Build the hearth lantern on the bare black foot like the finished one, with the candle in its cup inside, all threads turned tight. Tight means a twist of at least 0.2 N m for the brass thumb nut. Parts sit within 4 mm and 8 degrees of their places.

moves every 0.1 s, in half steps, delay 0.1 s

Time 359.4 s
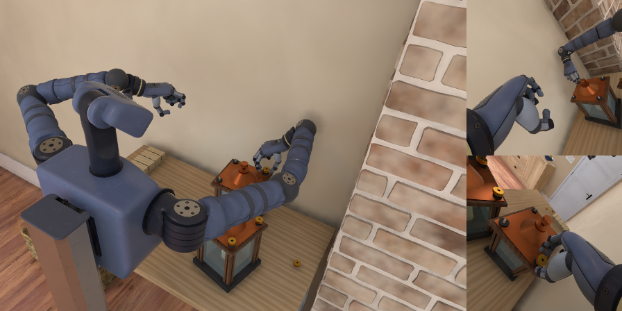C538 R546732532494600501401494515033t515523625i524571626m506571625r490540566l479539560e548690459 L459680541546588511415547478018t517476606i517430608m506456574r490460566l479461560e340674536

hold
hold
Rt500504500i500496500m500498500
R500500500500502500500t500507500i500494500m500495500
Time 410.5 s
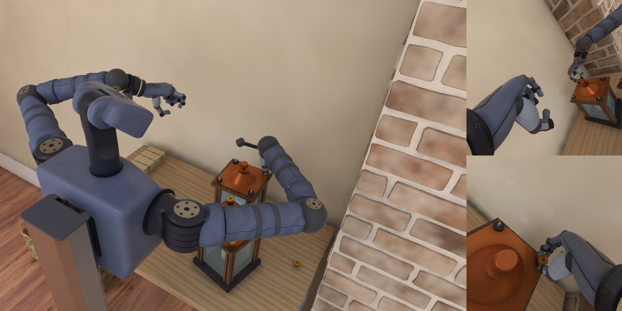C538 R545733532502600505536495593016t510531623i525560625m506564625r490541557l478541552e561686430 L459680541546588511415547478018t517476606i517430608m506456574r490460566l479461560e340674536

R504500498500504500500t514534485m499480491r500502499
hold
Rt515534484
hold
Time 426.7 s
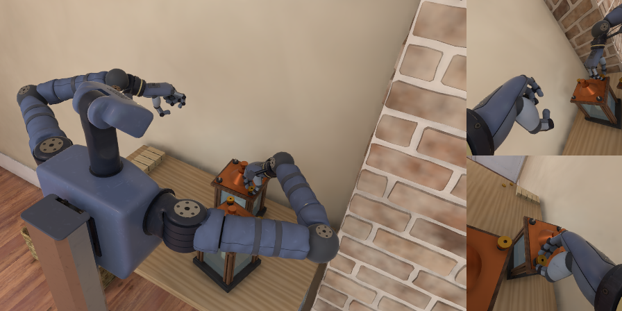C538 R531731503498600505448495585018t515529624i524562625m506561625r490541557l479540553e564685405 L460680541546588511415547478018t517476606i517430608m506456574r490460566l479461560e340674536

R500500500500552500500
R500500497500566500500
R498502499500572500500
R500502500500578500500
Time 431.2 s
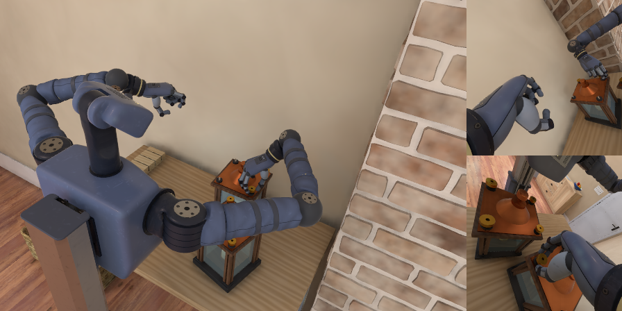C538 R531732503495600499402495480023t515527624i524565626m507565626r490540566l478539560e560687435 L459680541546588511415547478018t517476606i517430608m506456574r490460566l479461560e340674536

R502500497500574500500t501510497i499494498m499494497r500500499l501500499
R501500498502594501500t502519494i498488497m499488496r500500497l501501497
R500500497502604501500t503528488i497483495m499482493e512492400
R500500497502604501500t503529488i497483494r500500497l501500497
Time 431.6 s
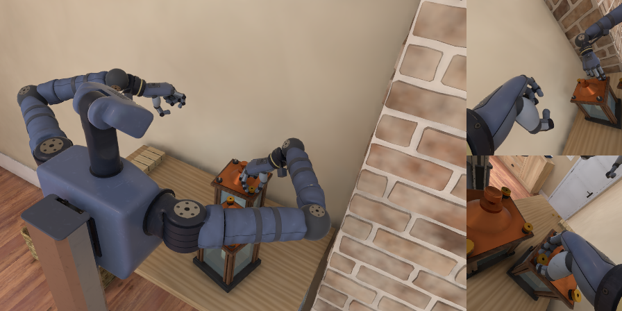C538 R531732503496600501409496541018t515531624i524563625m506564625r490540564l479539558e564686415 L460680541546588511415547478018t517476606i517430608m506456574r490460566l479461560e340674536

R500500497502592501500t503526489i497485494m499484493r500500497l500500498
R500500497502582501500t503524491i498486495m499486494r500500497l500500498
R498500499500578500500t503519493i498488496m500488495r500500497l500500498
R498500499498576499500t503517494i498490497m500489496r500500497l500501498e500486480
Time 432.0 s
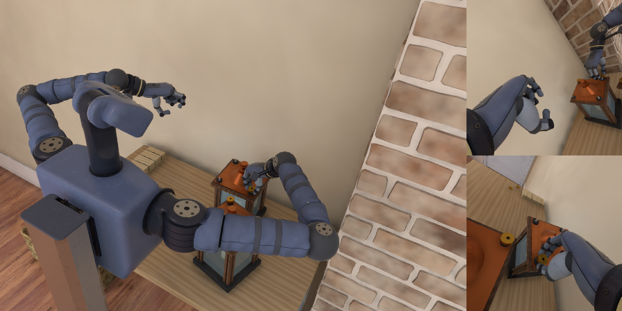C538 R531732503497600504455495589017t514531624i524562625m505564625r490540561l479540555e564683403 L459680541546588511415547478018t517476606i517430608m506456574r490460566l479461560e340674536

R498500499500574500500t503515495i498491497m500491496l500501498
R498500499500576500500t503514496i498492498m500491497r500501498l500501498
R498500499500580500500t503513496l500501498
R498500499500586500500t503514496i498491498r499501498
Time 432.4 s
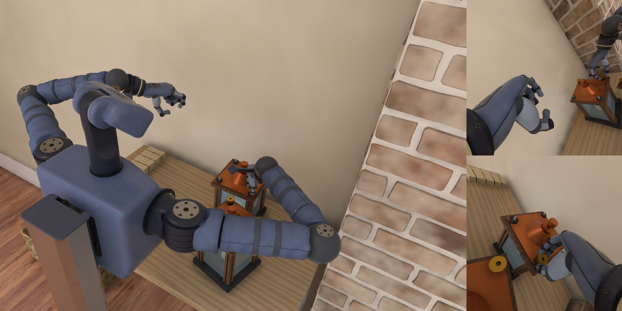C538 R531732503500600505510495599018t514530624i524563625m506564625r491540558l479541552e564682405 L460680541546588511415547478018t517476606i517430608m506456574r490460566l479461560e340674536

R498500499498594499500i498491497r499501499l500501499
R497500500498598499500
R497500500498586499500t502513496r500502499
R498500499498568499500e487502582
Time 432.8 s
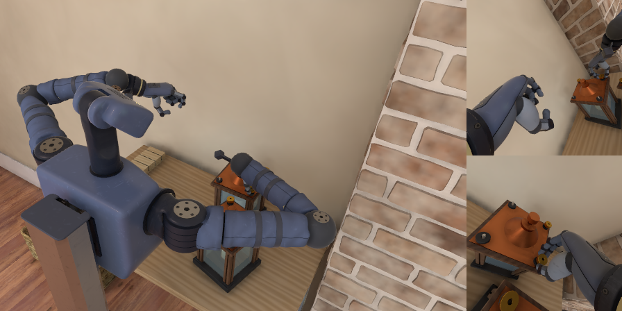C538 R531732503503600504565495576018t515530624i524563625m506564626r490541557l478542551e564684418 L460680541546588511415547478018t517476606i517430608m506456574r490460566l479461560e340674536

R498500499498540499500i499492498
hold
Rt502515496
hold
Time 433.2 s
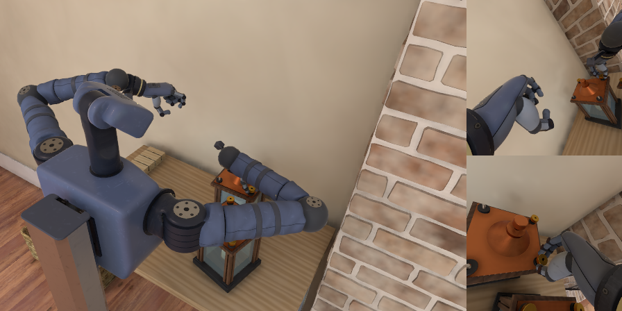C538 R531732503504600504586495551018t515530624i524562625m506563625r490543556l478542551e562685429 L460680541546588511415547478018t517476606i517430608m506456574r490460566l479461560e340674536

Rt502510497i498494498m500494497
Rt501503499i499498499m500498499
R498500499500494500500t500499500i500501500m500501500
R500500497500472500500t500498500i500502500m500502500
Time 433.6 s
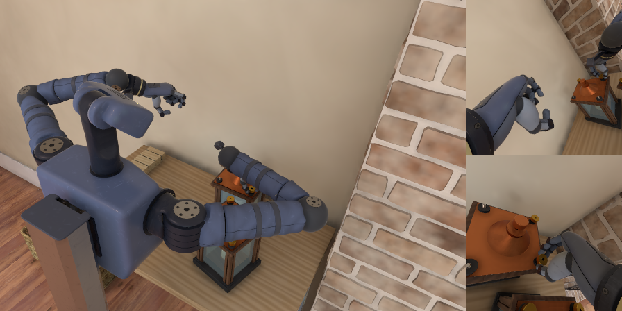C538 R531732503504600503585495552020t515529624i524563625m506564625r490543556l478542551e562685429 L460680541546588511415547478018t517476606i517430608m506456574r490460566l479461560e340674536

R500500497500448500500t500497500i500503500m500503500
R500500497500424500500t500496500i500504500m500504500
R501500498500408500500t500495500i500506500m500505500r500500503l501498502
R502498497500406500500t500497500r500499504l501497503e503488412
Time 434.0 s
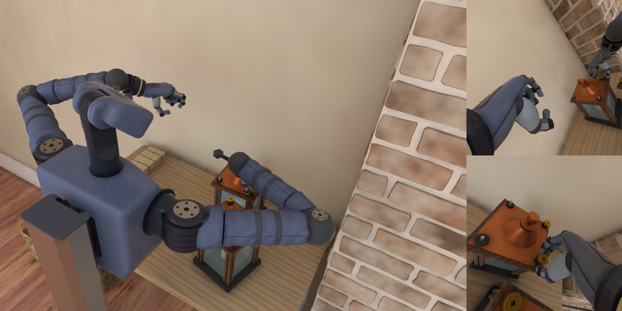C538 R530732503503600504554495584027t515525624i524567625m506568626r490543556l478542551e564684417 L459680541546588511415547478018t517476606i517430608m506456574r490460566l479461560e340674536

R504498498502412501500r500498507l500499504e499478434
R503498500502418501500l500499503
R503500502502422501500r500500503
R503500502502426501500r500500502l500500502
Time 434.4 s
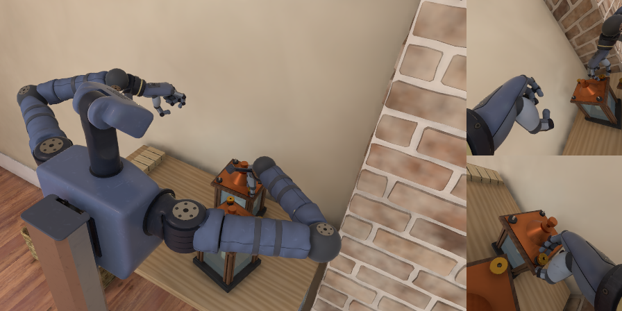C538 R531732502500600504485496599033t515523624i524571625m506571626r490541563l478539556e564681402 L459680541546588511415547478018t517476606i517430608m506456574r490460566l479461560e340674536

R503498502502426501500r500500502l500500502
R503498502500424500500
R502500501500420500500r500500502l501500502e501528543
R499500502500410500500r500499501
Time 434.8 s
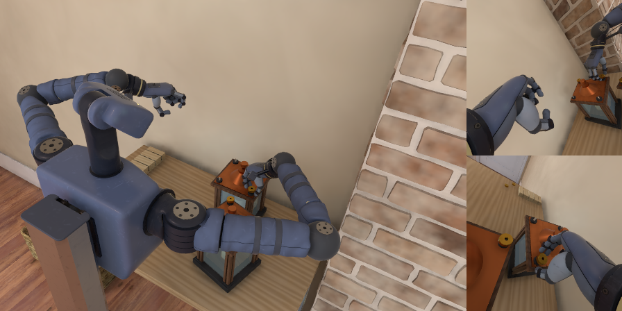C538 R531732503497600503434495575033t515523624i524571625m506571626r490541565l478539558e564684408 L460680541546588511415547478018t517476606i517430608m506456574r490460566l479461560e340674536

R499502502500400500500l501500502
R500500503500396500500l500500501
R500500503500398500500
R499500502500412500500e481498586
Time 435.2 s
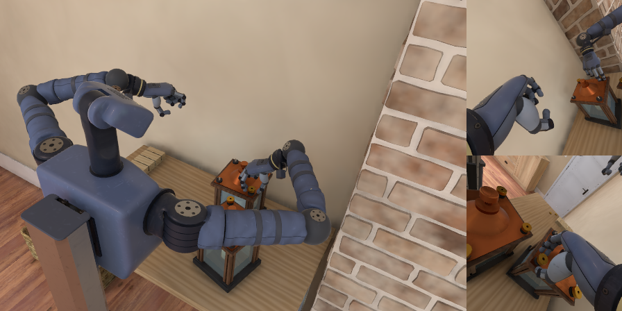C538 R531732503494600501401494509033t515523624i524571625m506571626r490540566l479539559e562689427 L460680541546588511415547478018t517476606i517430608m506456574r490460566l479461560e340674536

R500500500500432497500
R500498500500462497500e490486537
hold
hold
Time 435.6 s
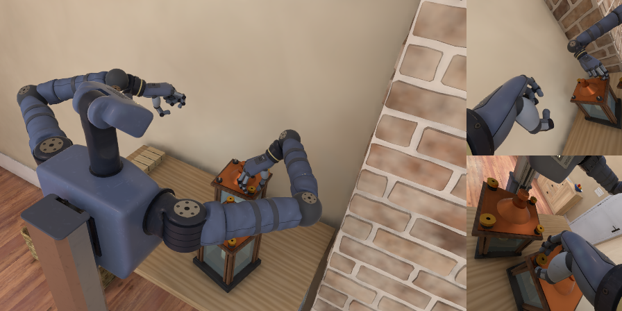C538 R531732503495600499403495477033t515523624i524571625m506571626r490540566l479539559e560687436 L459681541546588511415547478018t517476606i517430608m506456574r490460566l479461560e340674536

hold
Rt500503501i500495500m500495500
R500500500500502500500t500504501m500494500
Rt500504500i500495500
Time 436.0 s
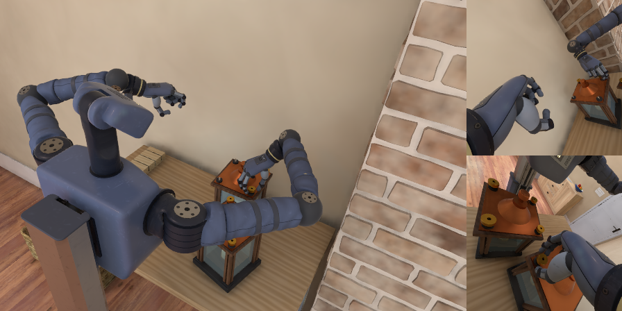C538 R531732503495600499403495478030t515524624i524568626m506569626r490540566l479539559e560687436 L460680541546588511415547478018t517476606i517430608m506456574r490460566l479461560e340674536

R500500500500506500500t500506500i500495500m500495500
R501500498500526500500t501506499i499497500m500497499
R501500498500550500500t502518495i498491498m499492497r500501498l500500498
R500500497500576500500t503527489i498487495m499487494r500500497l501500497
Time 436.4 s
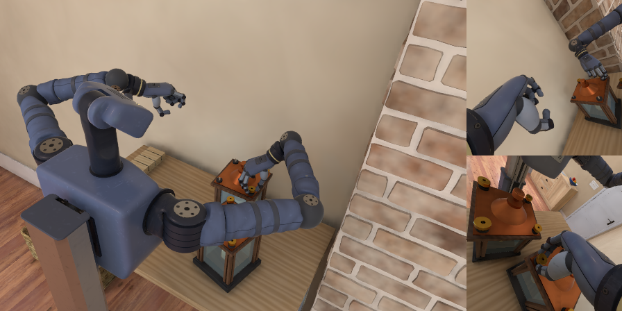C538 R531732503495600499400495491021t514529625i524565626m506564626r490540566l479539559e560687434 L459680541546588511415547478018t517476606i517430608m506456574r490460566l479461560e340674536

R500500497500594500500t503525490m499488494e517496406
R500500497500602500500t503523491i498486495m500488495r500500497l501501497
R498498496502602501500t504522493i498487496m500489496r500500497
R498498496502594501500l500500498e503478422
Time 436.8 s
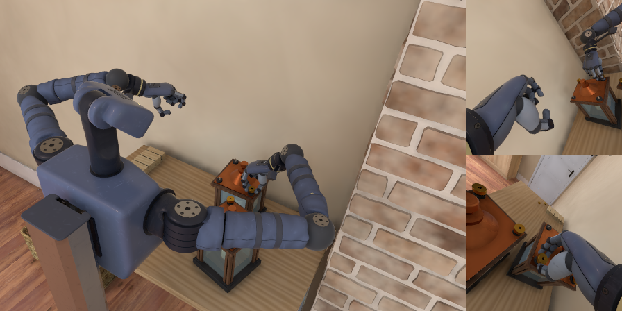C538 R531732503496600503424496565017t514531624i524564625m506563625r490540562l479540555e564686411 L460680541546588511415547478018t517476606i517430608m506456574r490460566l479461560e340674536

R497498498502582501500t504521493r500500497l500500498
R497500498500576500500t504517494i498490497m500491496l500500498
R497500498500576500500t504515496i498492498m500493498r500501497l500501498
R497500498500574500500t503513497i498493498m500494498l500501498
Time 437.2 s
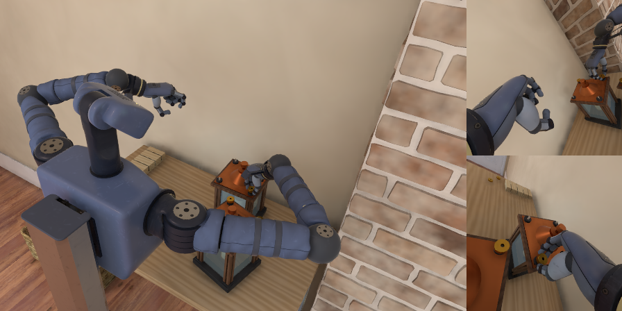C538 R531732503498600504475495597018t514531624i524564625m507563625r490540559l479540553e564682402 L460680541546588511415547478018t517476606i517430608m506456574r490460566l479461560e340674536

R496500499498576499500t503512497i498492498
R496502499498582499500i498492498r499501499l500501499
R496502499501588498500t503510497i499493498m499494498
R497500500500596497500t503509497i499494498r500501499
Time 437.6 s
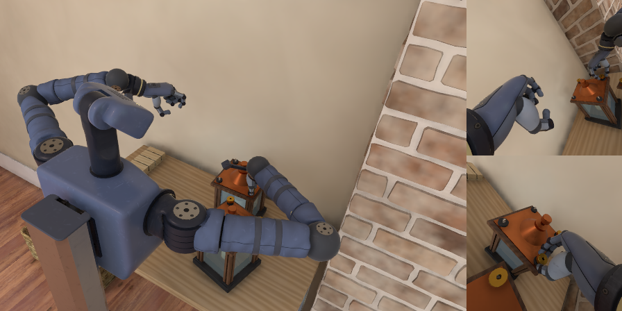C538 R531732503501600505534495594018t514531624i524564626m506564626r490541557l478541551e564683408 L460680541546588511415547478018t517476606i517430608m506456574r490460566l479461560e340674536

R496500502498598499500t503508498m500495498r500501499
R496500502498586499500t503509498i499493498m500494498
R499500502500566497500t503514496i498491497m500493497r500501499
R497500500500536497500t504517495i498490497m500492497
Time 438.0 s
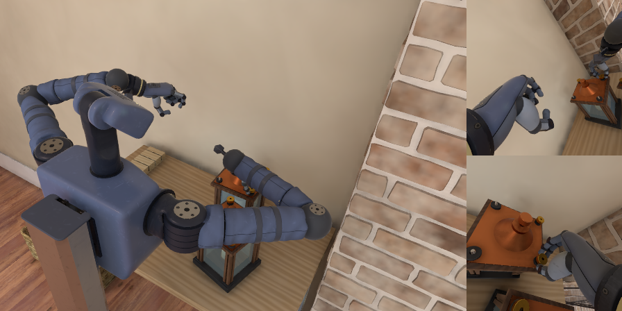C538 R531732503503600504580495560019t514530624i524564625m506563625r490542556l478542551e563685423 L460680541546588511415547478018t517476606i517430608m506456574r490460566l479461560e340674536

hold
Rt504517495
hold
Rt502512497i499493498m500494498
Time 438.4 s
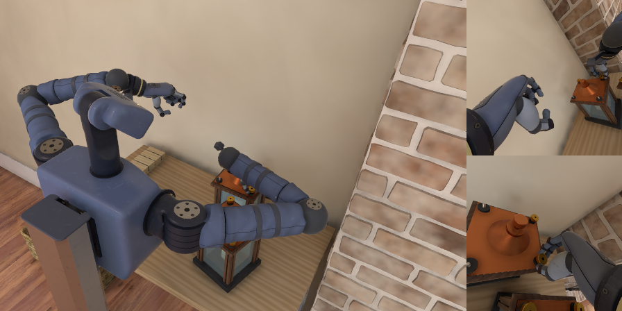C538 R531732503504600504585494552018t515530624i523564625m506563625r490543556l478542551e562686428 L460680541546588511415547478018t517476606i517430608m506456574r490460566l479461560e340674536

Rt500503499i500498499m500498499
R499500502498494499500t500499500i500501500m500501500
R500500500498472499500t500498500i500502500m500502500
R500500500500446500500t500497500i500503500m500504500
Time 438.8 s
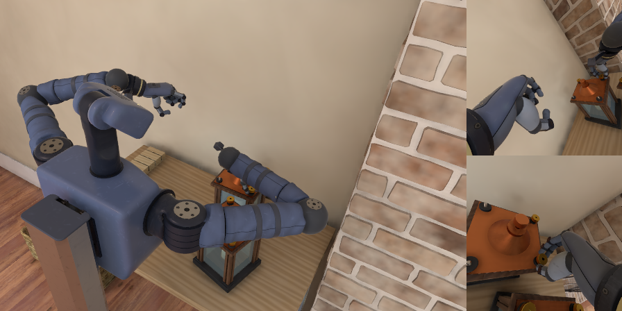C538 R531732503505600503580494559022t514528624i524566625m506565625r490543556l478542551e562686426 L460680541546588511415547478018t517476606i517430608m506456574r490460566l479461560e340674536

R501500498499420502500t500496500i500504500m500505500r500500501
R501500496499406502500t500495500i500504500m500506500r500497503l500499504e509486397
R502498497502406501500i500503500r500498506l500499503
R504498498502412501500t501498500m500502500r500499504l501498506e499484434
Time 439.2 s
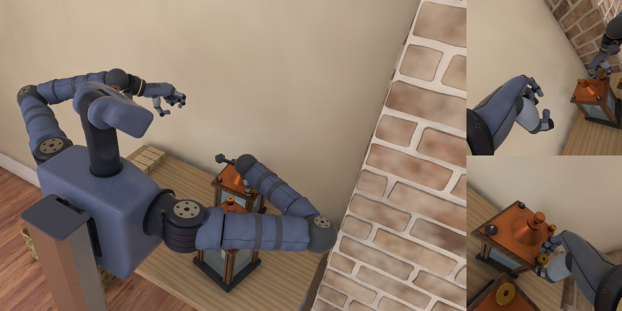C538 R530732503502600504536496593031t514524624i524570625m506570625r490541558l478541553e564684412 L460680541546588511415547478018t517476606i517430608m506456574r490460566l479461560e340674536

R503500500500418500500r500500503
R503500502502424501500r500500502l500500503
R503500502502426501500r500500502l500500502
R504498501502424501500r500500502l500500502
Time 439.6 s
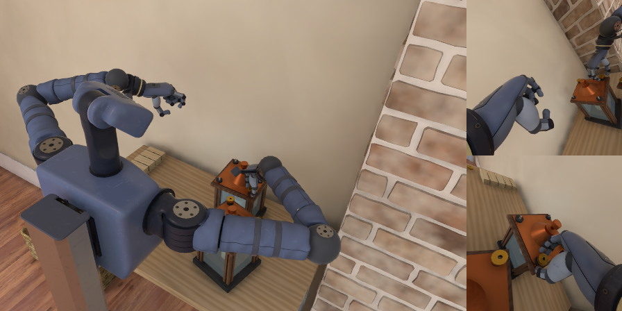C538 R531732503499600504477496597033t515523624i524571625m506571625r490541562l478540558e564682402 L459680541546588511415547478018t517476606i517430608m506456574r490460566l479461560e340674536

R502498501500424500500r500500502
R502500501500420500500r500500502e501528543
R500502503500410500500r500500502
R499502502500400500500
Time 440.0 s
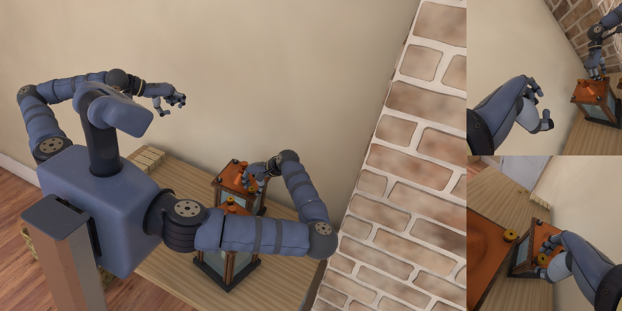C538 R531732503496600503427495568033t515523624i524571625m506571625r490541565l479539559e564685408 L460680541546588511415547478018t517476606i517430608m506456574r490460566l479461560e340674536

R500500503500396500500
R499500502500398500500
R499500502500414500500e483490584
R499498502500436497500
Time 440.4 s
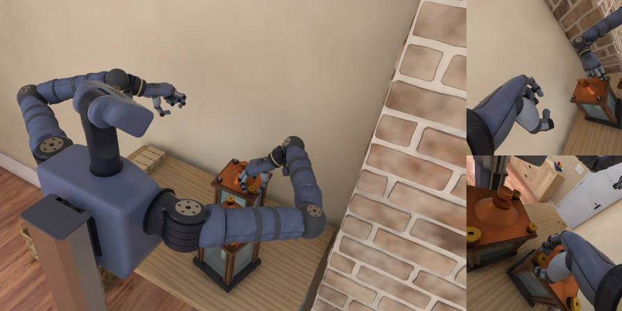C538 R531732503494600500400494493033t515523624i524571625m506571625r490540566l479539559e561689431 L460681541546588511415547478018t517476606i517430608m506456574r490460566l479461560e340674536

R500498500500464497500
hold
hold
hold
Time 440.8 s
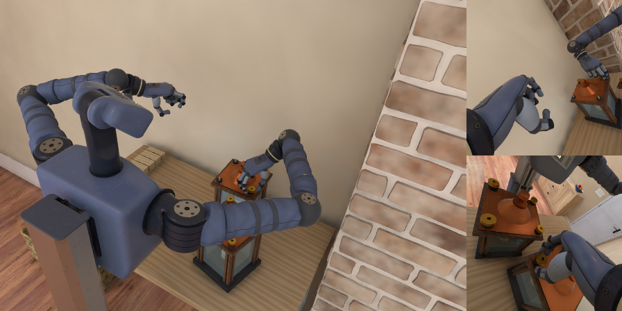C538 R531732503495600499403495477033t515523624i524571625m506571625r490540566l479539559e559688436 L459680541546588511415547478018t517476606i517430608m506456574r490460566l479461560e340674536

R500500500500502500500t500504500i500495500m500495500
R500500500
R500500500500502500500t500504500i500495500m500495500
R500500500500508500500t500504500i500495500m500494500
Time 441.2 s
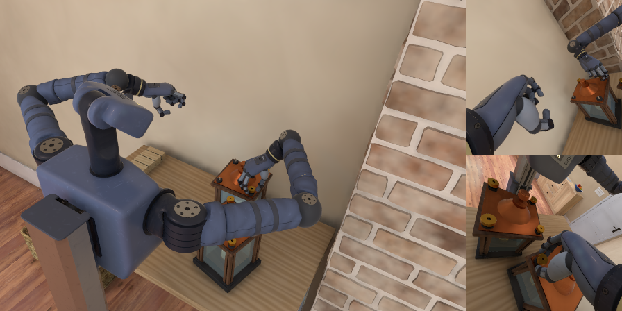C538 R531732503495600499403495478025t515527624i524566625m506567626r490540566l479539559e560688436 L459680541546588511415547478018t517476606i517430608m506456574r490460566l479461560e340674536

R501500498500526500500t500504500
R501500498500550500500i499500500m500499500
R501500498500576500500t501512497i499493498m500493497r500500499l500500499e519494424
R502500497500594500500t503524492i498487496m499487494r500500497l500500497
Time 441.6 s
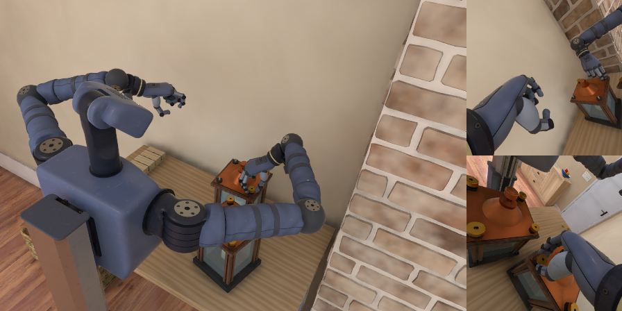C538 R531732503495600500400495505021t515529624i524565626m506565626r490540566l479539559e561689430 L459680541546588511415547478018t517476606i517430608m506456574r490460566l479461560e340674536

R501500496500602500500t504527489i498484494m499486493l501500497
R500500497503604500500t504523491i497485495m499488494r500500497
R497498498503594500500t504522492i497485495m500488495r500500497l501501498
R498498499502584501500t503520493i497486496m500489496l500500498e500478443
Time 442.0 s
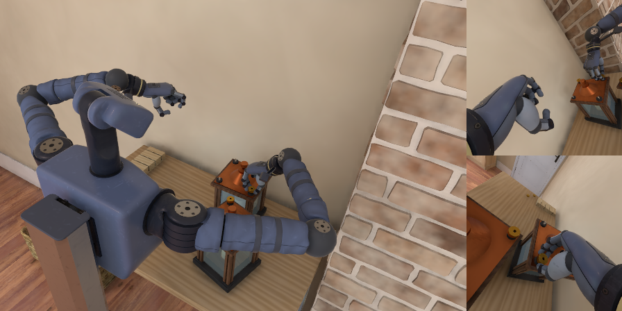C538 R531732503497600503431496572017t514532624i524564625m505563625r490540562l479539556e564687411 L460680541546588511415547478018t517476606i517430608m506456574r490460566l479461560e340674536

R498498499502580501500t504519493i498487496r500500497l500500498
R497500498500578500500t503517495i498488497m500490497r500500497l500500498
R497500498500576500500t503515496i498490497m500492497l500501498
R497500498500578500500t503513496i498491497m500493497r500501497l500501498
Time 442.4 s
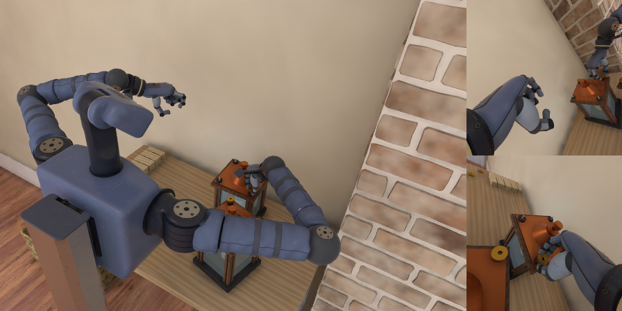C538 R531732503499600505483495598017t514531624i524564626m506563626r491540559l479540554e564683402 L460680541546588511415547478018t517476606i517430608m506456574r490460566l479461560e340674536

R498500499500582500500t503510497i498492497m500494497l500501498
R497500500500588500500t503507498i499493498m500495498
R497500500500596500500t503508498i498492498r499501499l500501499
R497500500498598499500t503513496i498490497m500493497
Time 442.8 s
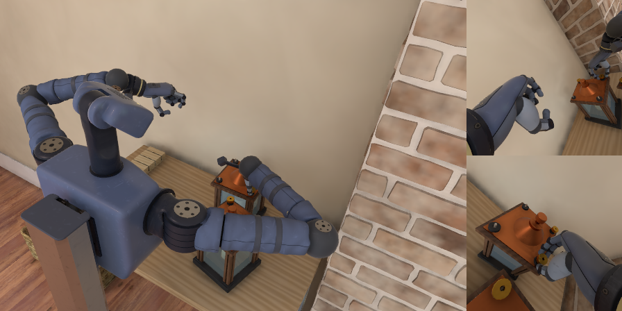C538 R531732503502600505553495585019t515530624i524564626m506563625r490541557l478541551e564685413 L460680541546588511415547478018t517476606i517430608m506456574r490460566l479461560e340674536

R497500500498584499500t503515496i498489497m500492497r499502499
R497500500498562499500
R498498499498534499500
Ri498491497m500493498
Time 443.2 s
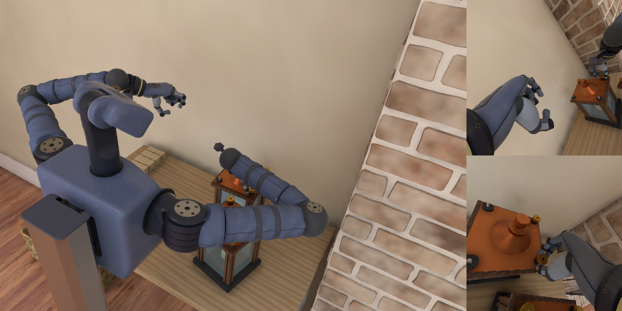C538 R531732503504600504584494553018t514530624i524563626m506563625r490543556l478542551e562687427 L460680541546588511415547478018t517476606i517430608m506456574r490460566l479461560e340674536

R498500499t503513496m500494498
Rt503512497
Rt503511497i498492498m500495498
Rt503510497i499492498
Rt501505499i499496499m500498499
R498500499500498500500t500499500i500500499m500501500
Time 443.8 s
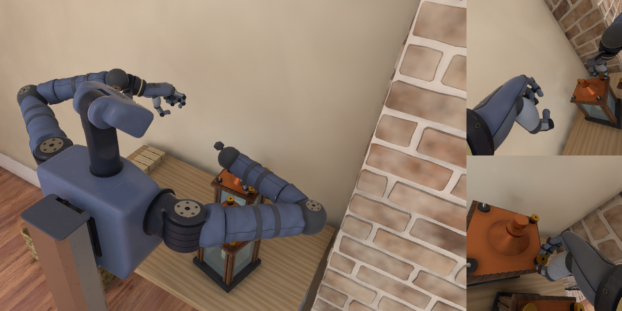C538 R531732503505600503585494552018t515530624i524564626m506563626r490543556l478542551e562688429 L460680541546588511415547478018t517476606i517430608m506456574r490460566l479461560e340674536

R498500499500480500500t500498500i500502500m500502500
R498500499500456500500t500497500i500503500m500503500
R500500497500430500500t500496500i500504500m500504500e513486418
R501500498499410502500t500495500i500505500m500506500r500499502l500499501
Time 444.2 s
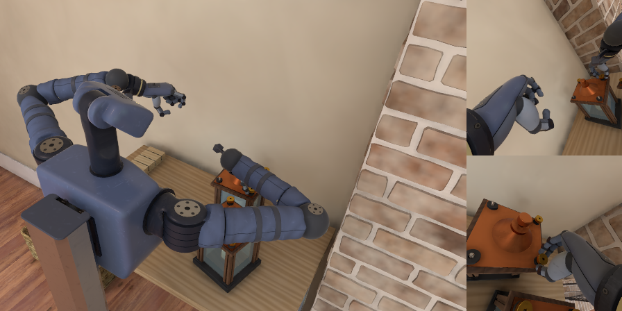C538 R531732503504600503576495565023t515528624i524566626m506566626r490543556l478542551e563687424 L460680541546588511415547478018t517476606i517430608m506456574r490460566l479461560e340674536

R502498497500404500500m500505499r500498506l500500503
R504498498502408501500m500503499r500499504l500499504e500484423
R503500500502414501500r500497504l501497504
R503498502502420501500r500498504l501498505
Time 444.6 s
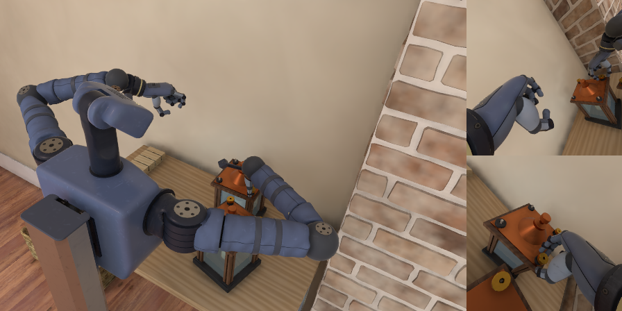C538 R531732502501600504518496598033t515523624i524571626m506571625r490541560l478541554e564684405 L460680541546588511415547478018t517476606i517430608m506456574r490460566l479461560e340674536

R503500502502426501500
R503498502502426501500
R502500501500424500500r500500502l500500502
R502500501500422500500r500501501
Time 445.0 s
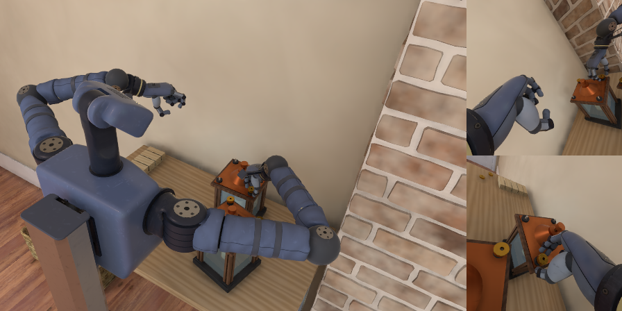C538 R531732503498600504455495589033t515523624i524571626m506571625r490539564l479539559e564684405 L460680541546588511415547478018t517476606i517430608m506456574r490460566l479461560e340674536

R502500501500412500500r500501501
R502500501500402500500r500501501
R500500503500396500500
R499500502500396500500e486506604
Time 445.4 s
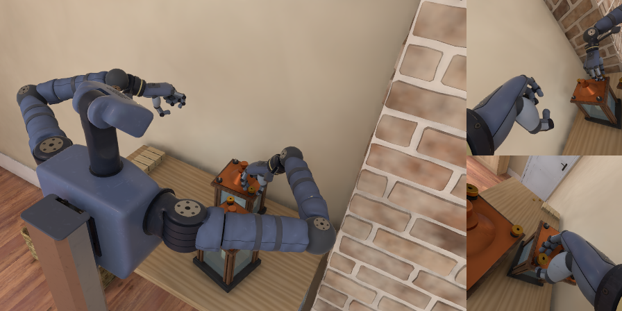C538 R531732503496600502413495549033t515523624i524571626m506571625r490540566l478539560e564687415 L460680541546588511415547478018t517476606i517430608m506456574r490460566l479461560e340674536

R499500502500410500500
R499498502498428499500
R498498499500456497500
hold
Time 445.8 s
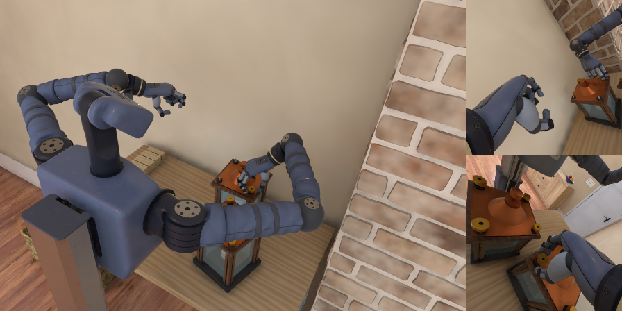C538 R531732503494600499401494485033t515523624i524571626m506571625r490540566l478539560e560688434 L460680541546588511415547478018t517476606i517430608m506456574r490460566l479461560e340674536

R501500498
R500500500500500500500
hold
Rt500502500i499496499m500498500
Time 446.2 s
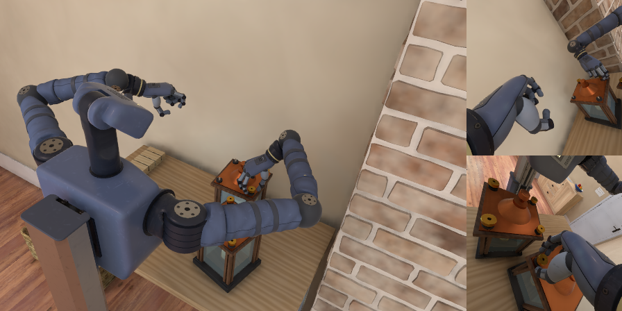C538 R531732503495600499403495477033t515523624i524571626m506571625r490540566l478539560e560688436 L460680541546588511415547478018t517476606i517430608m506456574r490460566l479461560e340674536

R500500500t500504500i499493499m500496500
R501500498498502499500i500494500
Rt500504500i500496500m501496500
R500500500500504500500t500503500i500497500m501496500
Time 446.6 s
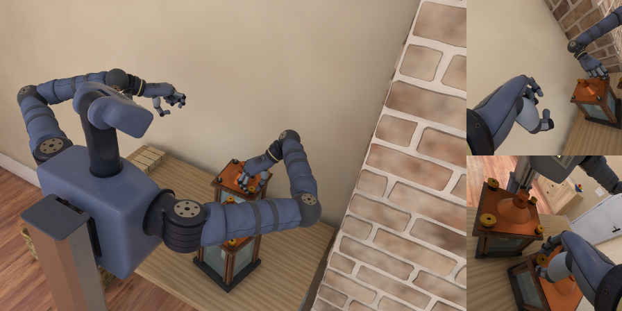C538 R531732503495600498403495478025t515526624i524565625m506568625r490540566l478539560e560688436 L459680541546588511415547478018t517476606i517430608m506456574r490460566l479461560e340674536

R500500500500522500500t500503500m500496500
R500500500500544500500t500499500i500499500m500499500e513494455
R500500497502570501500t501512497i499494498m499495498r500500499l501500499
R501500496502592501500t503528490i498486496m499488495r500500497l501500497
